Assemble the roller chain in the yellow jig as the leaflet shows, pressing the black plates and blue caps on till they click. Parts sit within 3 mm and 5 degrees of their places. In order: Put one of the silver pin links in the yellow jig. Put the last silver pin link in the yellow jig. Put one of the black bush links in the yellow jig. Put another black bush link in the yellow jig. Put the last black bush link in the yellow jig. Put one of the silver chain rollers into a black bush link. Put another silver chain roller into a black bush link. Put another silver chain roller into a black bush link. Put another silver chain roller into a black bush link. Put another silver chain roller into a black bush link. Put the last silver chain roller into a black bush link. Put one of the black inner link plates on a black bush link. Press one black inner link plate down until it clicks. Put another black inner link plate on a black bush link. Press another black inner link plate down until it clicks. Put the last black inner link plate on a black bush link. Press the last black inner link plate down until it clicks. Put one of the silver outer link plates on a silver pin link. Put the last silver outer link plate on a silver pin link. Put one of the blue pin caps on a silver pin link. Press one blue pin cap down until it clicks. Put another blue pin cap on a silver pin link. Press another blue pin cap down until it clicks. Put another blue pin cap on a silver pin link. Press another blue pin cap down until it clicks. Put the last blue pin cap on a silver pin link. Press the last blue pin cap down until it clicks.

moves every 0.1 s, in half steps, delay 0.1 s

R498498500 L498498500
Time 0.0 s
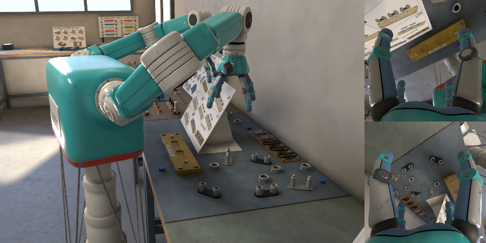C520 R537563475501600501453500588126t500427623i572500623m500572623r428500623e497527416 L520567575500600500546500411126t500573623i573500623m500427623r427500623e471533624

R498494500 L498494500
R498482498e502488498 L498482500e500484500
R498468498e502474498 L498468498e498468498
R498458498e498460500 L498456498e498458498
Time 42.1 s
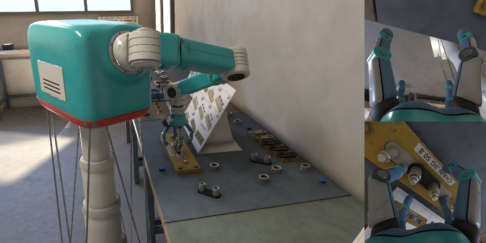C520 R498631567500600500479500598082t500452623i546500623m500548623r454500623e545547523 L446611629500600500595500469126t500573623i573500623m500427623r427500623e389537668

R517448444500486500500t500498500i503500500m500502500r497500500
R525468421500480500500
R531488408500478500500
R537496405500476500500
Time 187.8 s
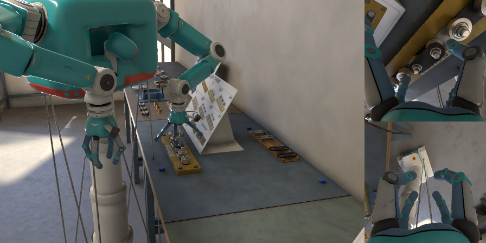C520 R452596453500600500402500521045t500471623i529500623m500529623r471500623e406512406 L500631567501600500523500403092t500553623i596500609m500447623r409500613e537555624

Lt500488500m500512500
Lt500494500i499500501m500509500r496500496
Lt500500501i501500500m500502500r497500497
Lt500496500m500504500
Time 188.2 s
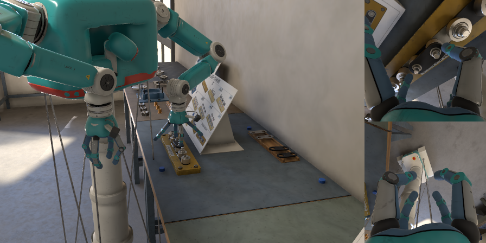C520 R452596453500600500402500521045t500471623i529500623m500529623r471500623e406512406 L500631567501600500523500403076t500545623i596500609m500456623r406500610e537555624

Lt500497500i499500501m500512499r499500499
Lt500500499i499500500m500503500r497500497
Lt500498500m500503500
Li502500498m500497500r498500498
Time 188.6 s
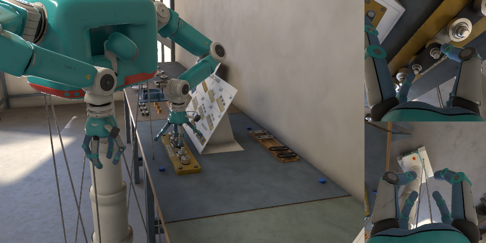C520 R452596453500600500402500521045t500471623i529500623m500529623r471500623e406512406 L500631567501600500523500403069t500544623i594500610m500462623r407500611e537555624

L500502500t500496500m500498500
L500506500t500498500
L497508501r498500498
L497510501i503500497r498500498
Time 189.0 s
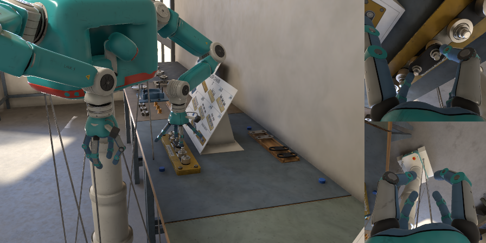C520 R452596453500600500402500521045t500471623i529500623m500529623r471500623e406512406 L500632567501600500523500403068t500541623i594500611m500460623r408500612e537555624

L497514501i503500497e500502494
L497518501m500500501r498500498e499504496
L499522502m500500502
L499524504
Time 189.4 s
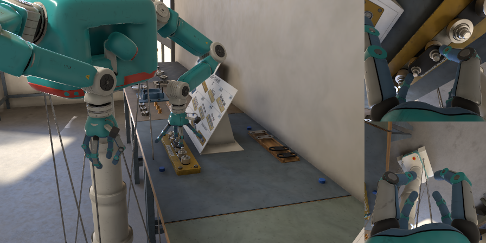C520 R451596453500600500402500521045t500471623i529500623m500529623r471500623e406512406 L500632566501600500522500403068t500540623i594500611m500458621r409500613e537555623

L499524504
Lt500498500i502500498m500504502r494500495
Lt500494500i500500499m500509501r496500496
Lt500491499i497500502m500514500r499500500
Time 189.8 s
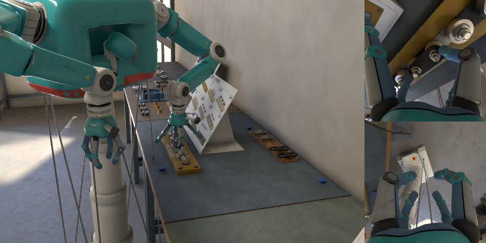C520 R451596453500600500402500521045t500471623i529500623m500529623r471500623e406512406 L500632566501600501522501402068t500539622i594500611m500458621r408500613e537555623

L499520504i495500504r504500503
L498500506t500493500i495500503m500513501r505500504
L497476501t500494500i497500502m500512501r505500504
L497450480498506499500t500496500m500505501r506500504
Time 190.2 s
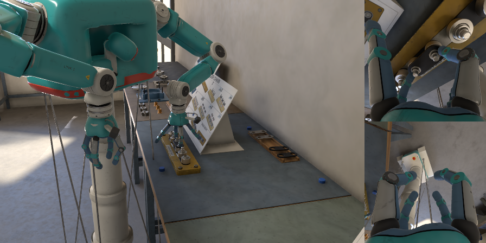C520 R452596453500600500402500521045t500471623i529500623m500529623r471500623e406512406 L500632566500600501522501403061t500538623i586500617m500463622r411500614e537555623

L498434453498516499500t500506500i511500491m500494501r492500494
L508448435500526500500t500508501m500492501r492500494
L512472453500520500500t500506501m500493501
L508490484r496500496
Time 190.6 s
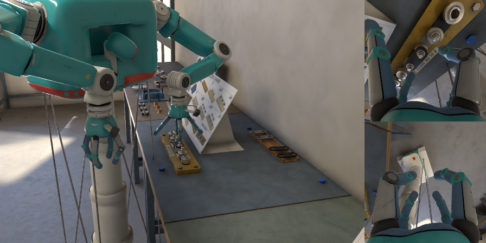C520 R452596453500600500402500521045t500471623i529500623m500529623r471500623e406512406 L501621556501600500509500400066t500540623i590500614m500461623r406500611e542553615

Lr498500498
Li505500496
hold
Li502500498
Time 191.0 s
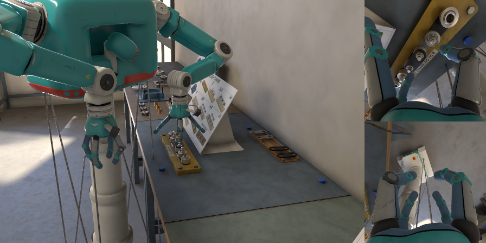C520 R451596453500600500402500521045t500471623i529500623m500529623r471500623e406512406 L501620556501600500508500400068t500541623i593500611m500459623r404500609e543552613

Li502500498 B500500498
Li502500498 B500500487
B499500469
R496498501 L498498499 B499500452
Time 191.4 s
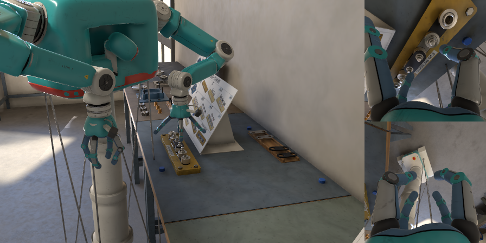C520 R450596453500600500403500523045t500471623i529500623m500529623r471500623e405512406 L502621554501600500506500400068t500541623i594500611m500459623r404500609e543552612

Li503500497 B499498444
L501498498i503500497 B499497444
L500498498 B499496451
B499494465
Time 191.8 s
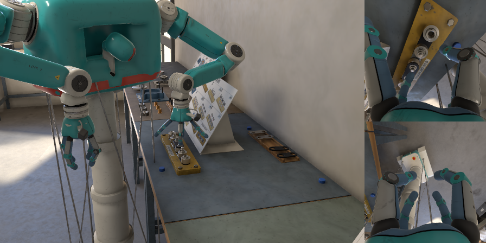C520 R435596452500600500408500538045t500471623i529500623m500529623r471500623e385512413 L503620544501600500490500400068t500541623i594500610m500459623r404500609e553552595

B500493484
R502498500 L502498502
hold
hold
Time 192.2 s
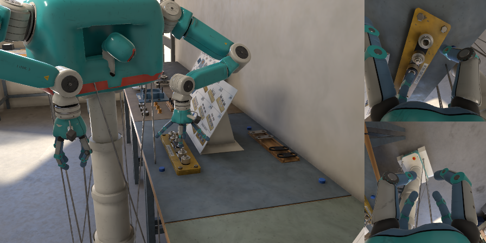C520 R432596452500600500410500543045t500471623i529500623m500529623r471500623e377512416 L504621540501600500486500401068t500541623i594500610m500459623r404500609e556552587

hold
hold
hold
L524500487500508500500t500508500m500492500 B500500500
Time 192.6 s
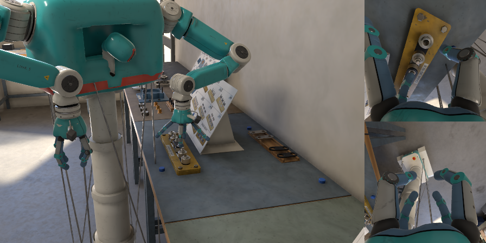C520 R432596452500600500410500543045t500471623i529500623m500529623r471500623e377512416 L504621540501600500485500401068t500541623i594500610m500459623r404500609e557552587

L549504471500520500500t500513500m500487500
L578506466500528500500
L595508474500534500500
L606508492498536500500
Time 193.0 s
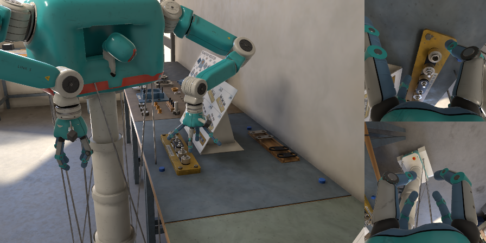C520 R432596451500600500410500543045t500471623i529500623m500529623r471500623e377512416 L517622534501600500470500405091t500552623i594500610m500449623r404500609e560546586

L608508508498534500500
L609508516500534500500
L607508518500534500500
L606510520500534500500
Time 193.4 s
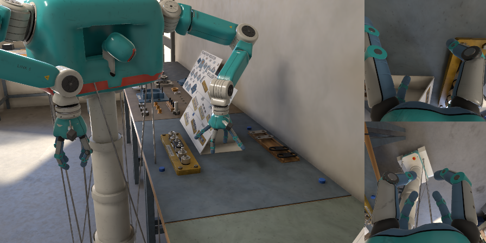C520 R432596452500600500410500543045t500471623i529500623m500529623r471500623e377512416 L540624536500600500446500416093t500553623i594500610m500447623r404500609e564534592

L606510522500536500500
L604510522500536500500
L606510524500534500500e504480504
L606510524500534500500
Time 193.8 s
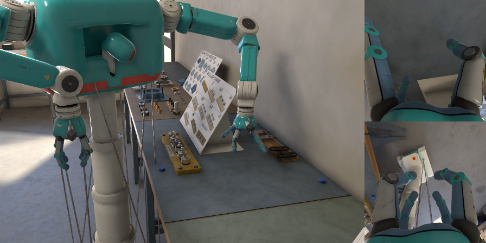C520 R432596452500600500410500543045t500471623i529500623m500529623r471500623e377512416 L564627541500600500426500432093t500553623i594500610m500447623r404500609e565528597

L606510524500534500500
L604512526500534500500
L606510528500536498500
L603510532500536498500
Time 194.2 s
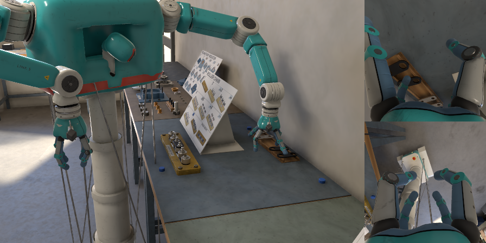C520 R432596452500600500410500543045t500471623i529500623m500529623r471500623e377512416 L587630547499600500412500453093t500553623i594500610m500447623r404500609e565527596

L599512531500534500500
L580520527500526500500
L552524518500518498500
L525514511500510498500
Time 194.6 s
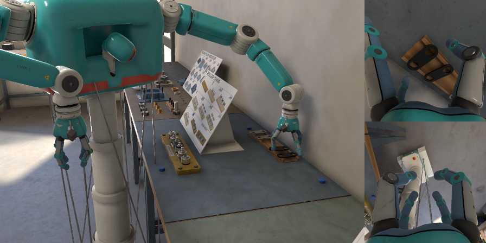C520 R432596452500600500410500543045t500471623i529500623m500529623r471500623e377512416 L606634553499600500404499473093t500553623i594500610m500447623r404500609e564534592

hold
L500498502
hold
hold
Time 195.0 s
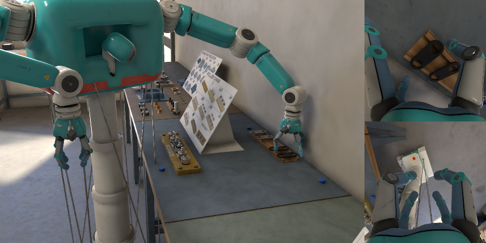C520 R432596452500600500410500543045t500471623i529500623m500529623r471500623e377512416 L608635554500600500403500475093t500553623i594500610m500447623r404500609e563538589

L498510500500502498500
L498520500
L498526500500502500500
L498524500
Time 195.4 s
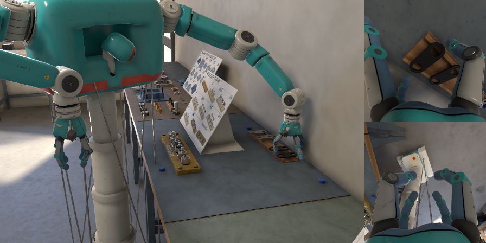C520 R432596452500600500410500543045t500471623i529500623m500529623r471500623e377512416 L608639553500600500403500476093t500553623i594500610m500447623r404500609e563540588

L498514500
L500502502
hold
Lt500494500i502500498m500504500
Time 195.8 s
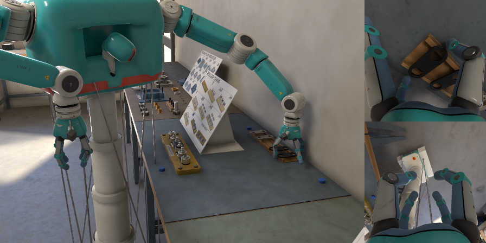C520 R432596452500600500410500543045t500471623i529500623m500529623r471500623e377512416 L608642553500600500403500477093t500553623i594500610m500447623r404500609e561543586

Lt500487500m500512500
hold
Lt500500499m500502500
Lt500493499i501500499m500515499r503500503
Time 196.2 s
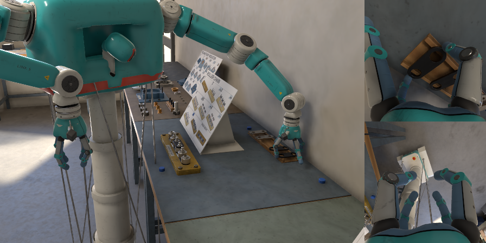C520 R432596452500600500410500543045t500471623i529500623m500529623r471500623e377512416 L608642553500600500403500477081t500546624i594500611m500452623r404500609e561543586

Lt500483497i498500501m500528495r505500504
Lt500477496i496500503m500534492
Li495500504m500532492r505500504
Lt500472493i496500503m500536489r505500504
Lr505500504
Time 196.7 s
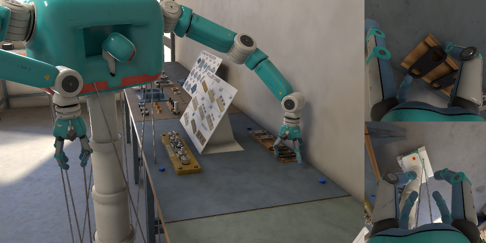C520 R432596452500600500410500543045t500471623i529500623m500529623r471500623e377512416 L608642553500600500403500477079t500546623i588500616m500455623r409500613e561543586

Li498500501r506500504
L496494500t500474494r506500504
L488474497500506500500
L475454493498512500500i497500502r505500503
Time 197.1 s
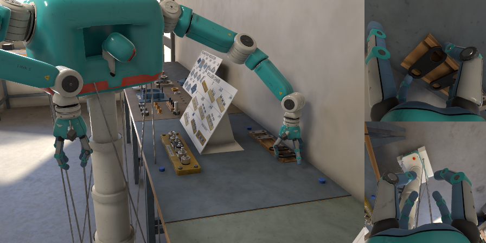C520 R432596452500600500410500543045t500471623i529500623m500529623r471500623e377512416 L608641553500600500403500477078t500546623i585500618m500454623r415500617e562543586

L443456484500526500500
L410468476500540500500
L394476474500546502500
L392478476500548502500i500500499r502500501
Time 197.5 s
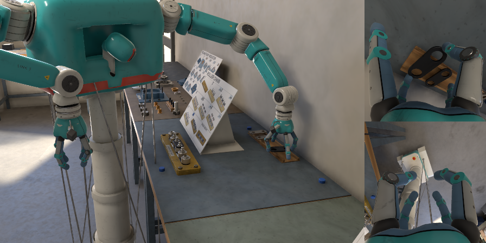C520 R432596452500600500410500543045t500471623i529500623m500529623r471500623e377512416 L596634550501600500400501496078t500546623i582500619m500454623r419500620e565532594

L391478482500548502500
L390478490500548502500i500500499
L388478492500548502500i496500502r502500501
L388478496500548500500i494500503e502490500
